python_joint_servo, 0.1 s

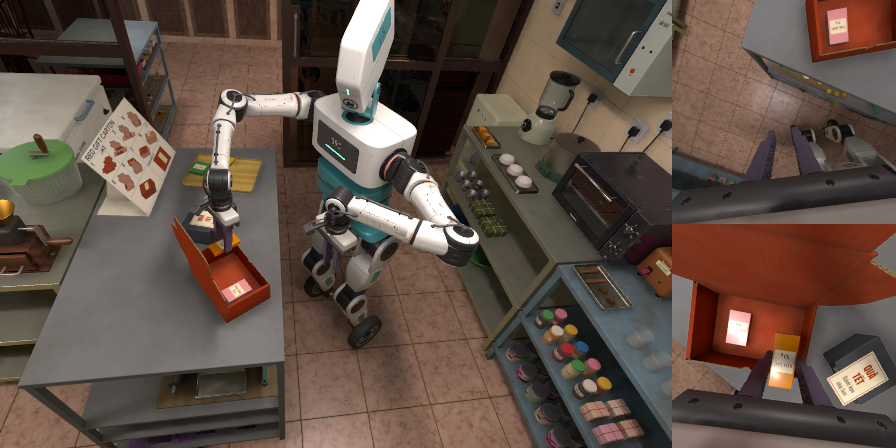R joints 102 13 -111 75 102 -73 55, 542 -58 119, 7 0 -100, 6 -100 1, 42. L joints 109 64 -99 130 101 -91 65, 341 250 186, 0 0 -100, 0 -100 0, 30. Torso joints 386. Base. Camera 828 751 1073, -49 -50 -71, -78 62 9
right.servo_j([1.776, 0.235, -1.939, 1.316, 1.787, -1.282, 0.969])
right.gripper.move(0.042)
left.servo_j([1.899, 1.125, -1.735, 2.264, 1.763, -1.584, 1.127])
left.gripper.move(0.030)
torso.move(0.386)
base.move(0.000, 0.000, 0.000)

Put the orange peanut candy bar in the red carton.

right.servo_j([1.707, 0.126, -1.944, 1.141, 1.777, -1.260, 0.947])
right.gripper.move(0.041)
left.servo_j([1.900, 1.126, -1.733, 2.263, 1.766, -1.584, 1.126])
